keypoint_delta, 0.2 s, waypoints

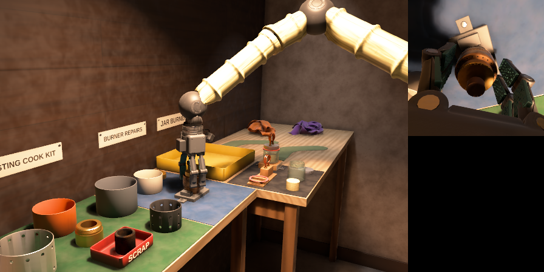R -34 379 1079, -1 100 0, 42 1 -91, 72. Base. Camera 1298, 0 22 98, 100 -1 0

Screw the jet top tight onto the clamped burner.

R500500501465501471534501527 B500500500
